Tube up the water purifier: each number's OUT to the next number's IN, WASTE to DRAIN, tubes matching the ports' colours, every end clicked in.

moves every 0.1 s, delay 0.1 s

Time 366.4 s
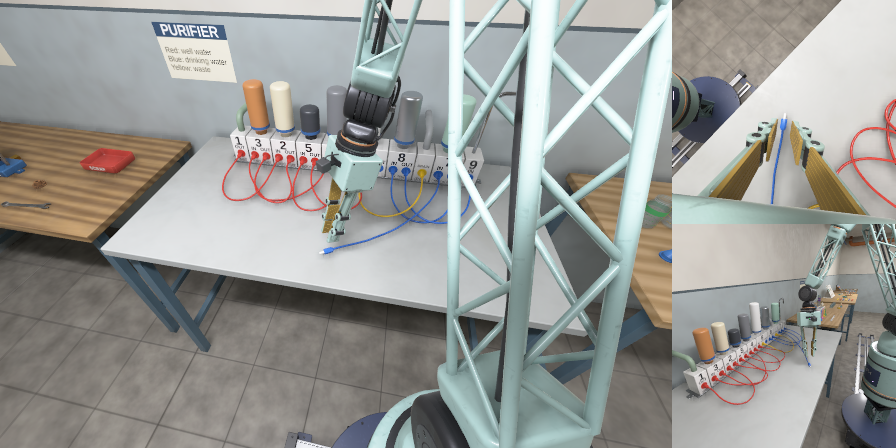C545 R499644386477597490461500592027e529459337 E476545

hold
hold
hold
R500511500
R500521500
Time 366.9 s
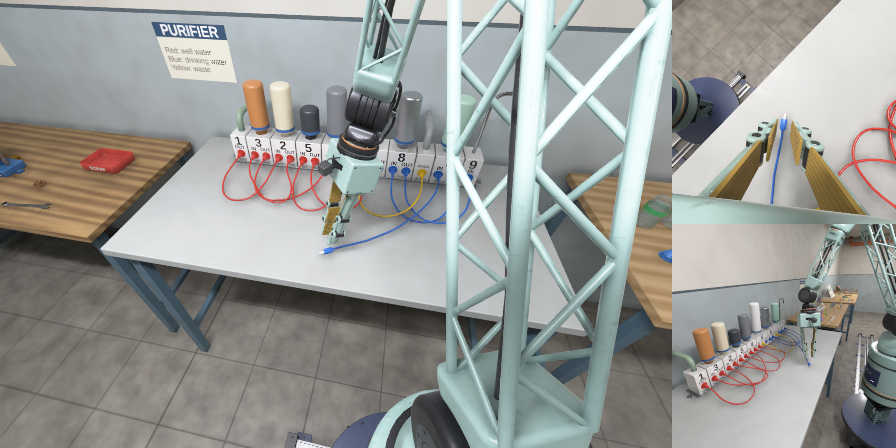C545 R499646387476597490461500592027e529461340 E476545

R500527501
R500525500
R500520501
R500513500
R500505500
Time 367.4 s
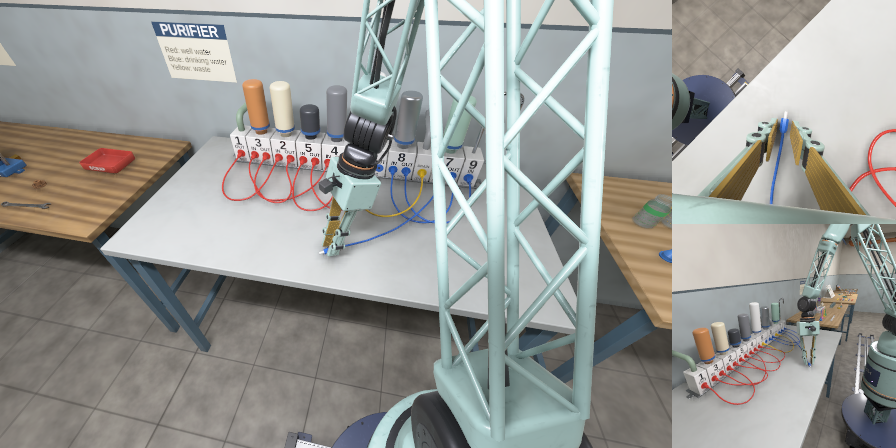C545 R499658387476596490461500592027e528467351 E476545

R500502500
hold
R500501499500500500473
hold
hold
hold
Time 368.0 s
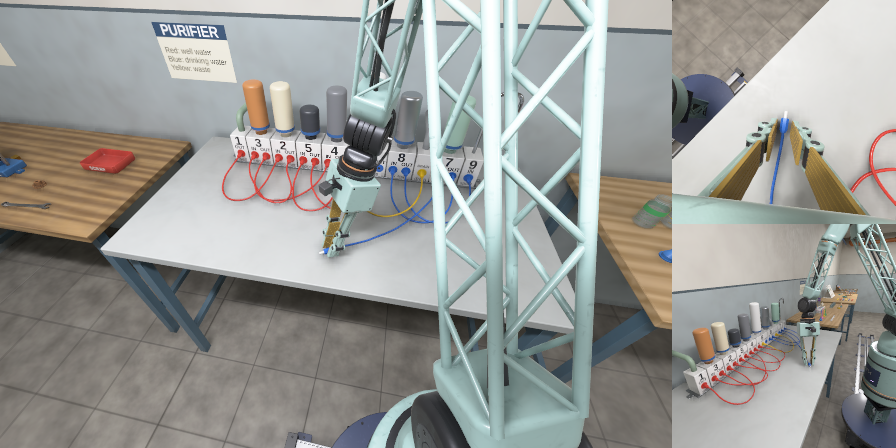C545 R499658387476597490461500592022e527467351 E476545

R500500500
hold
hold
hold
R500488500
R500475501
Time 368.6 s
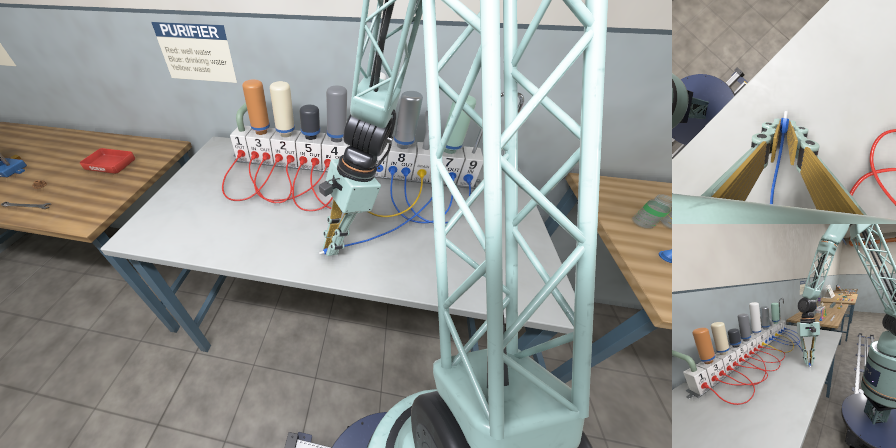C545 R499658386476596490461500592015e528466349 E476545

R502461502500502500500
R504456507500506500500
R510459516499515500500
R515470526499523500500
R518483531499527500500
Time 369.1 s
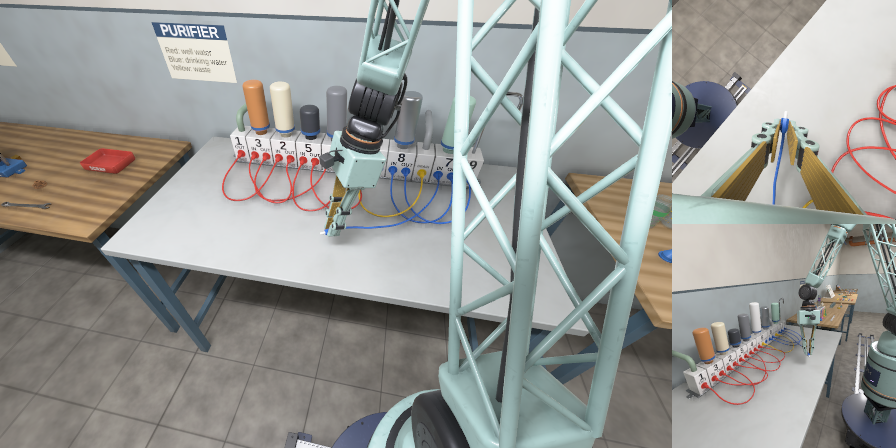C545 R502638392475597494477500597015e534456332 E476545

R518493531500528500500
R518499532501529500500
R519500532501529499500
R518500532501529499500
R518501531501529499500
